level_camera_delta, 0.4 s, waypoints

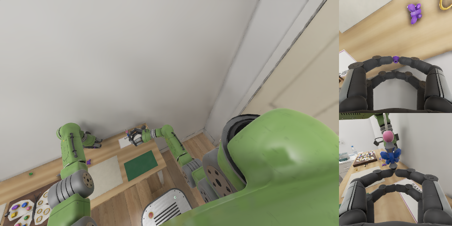R -266 691 363, -98 16 -10, -9 10 99, 3, tips 18 -12 131, 18 7 131, -18 6 130, -18 -6 130. L -508 748 337, 0 99 16, -100 1 -3, 10, tips 18 13 130, 18 -13 130, -18 -6 130, -18 6 130. Base. Camera 802, 0 76 65, 100 0 0

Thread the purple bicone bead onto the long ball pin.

R501499500500500500497t500509494i499486491m500489494r500512493 L576423509501554493490t501495497i500508496m500507496r500493496 B500500500
